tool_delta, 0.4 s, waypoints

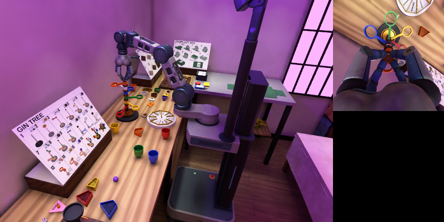R -262 496 1251, 0 100 0, -40 0 -92, 19, tips 0 -19 156, 19 0 156, 0 19 156, -19 0 156. Base. Camera 802, 2 51 86, 100 -4 0

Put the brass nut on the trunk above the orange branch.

R500500507500500556485t500520490i469498480m500467478r532498479 B500500500
